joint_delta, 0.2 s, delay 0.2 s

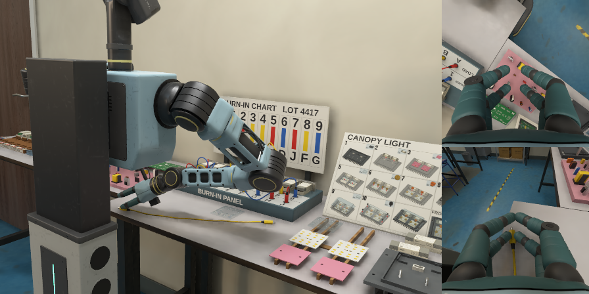R joints 49 26 -105 116 54 -18 76, 190 153 39, -20 86 -47, 97 23 0, 0, tips 19 -6 130, 19 7 131, -19 5 130, -19 -14 130. L joints 118 85 -108 116 108 -102 -22, 356 350 234, -17 -12 -98, -58 82 0, 16, tips 19 16 131, 19 -16 131, -19 -16 131, -19 16 131. Torso joints 702. Base. Camera -656 -821 504, 80 56 -22, 58 -81 3

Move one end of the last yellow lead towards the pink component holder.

R476496504481481512500525t500484501i500516501m500514502r500495501 L500500500499500500499501t500500500i500500501m500500500r500501500 B500500500
